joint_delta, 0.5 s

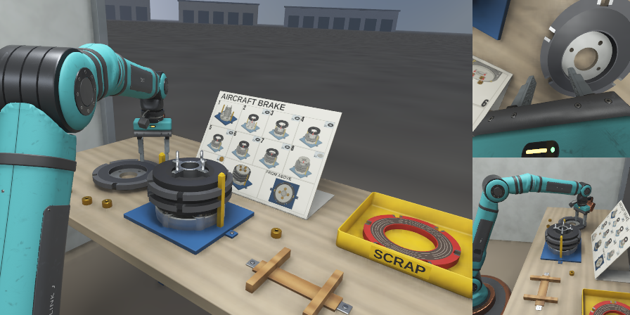R joints -9 20 83 0 77 -11, 846 125 74, 0 -1 -100, -35 94 0, 64. Camera -147 -336 482, 92 18 -35, 21 -98 4

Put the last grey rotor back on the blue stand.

R499505518501475501500
